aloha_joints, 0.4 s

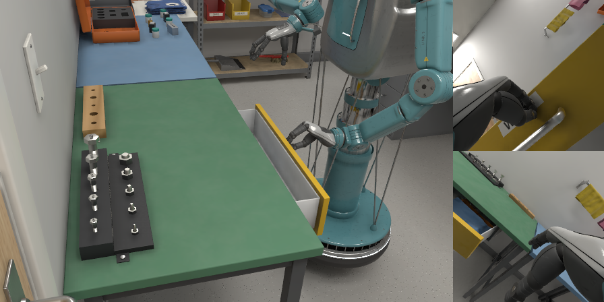R joints 44 40 -96 139 -15 -100 92, 329 -119 901, 24 0 -97, 97 0 24, 96, tips 15 -12 123, 21 106 124, 4 107 126. L joints 4 31 -65 71 -103 -72 144, 380 227 756, 86 0 -52, -52 0 -86, 0, tips 14 -41 124, 21 -50 125, 4 -50 124. Torso joints 362. Base. Camera 873 1246 1430, -24 -81 -53, -96 26 4
[0.064, 0.549, -1.134, 1.236, -1.801, -1.262, 2.510, 0.00, 0.014, -0.041, 0.124, 0.021, -0.050, 0.125, 0.004, -0.050, 0.124, 0.774, 0.698, -1.671, 2.421, -0.265, -1.739, 1.609, 1.00, 0.015, -0.012, 0.123, 0.021, 0.106, 0.124, 0.004, 0.107, 0.126, 0.362, 0.000, 0.000, 0.000]

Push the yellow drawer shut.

[0.129, 0.521, -1.124, 1.180, -1.788, -1.211, 2.535, 0.00, 0.014, -0.044, 0.122, 0.021, -0.049, 0.124, 0.004, -0.050, 0.125, 0.774, 0.698, -1.670, 2.421, -0.264, -1.737, 1.609, 1.00, 0.015, -0.012, 0.123, 0.021, 0.106, 0.124, 0.004, 0.107, 0.125, 0.362, 0.000, 0.000, 0.000]
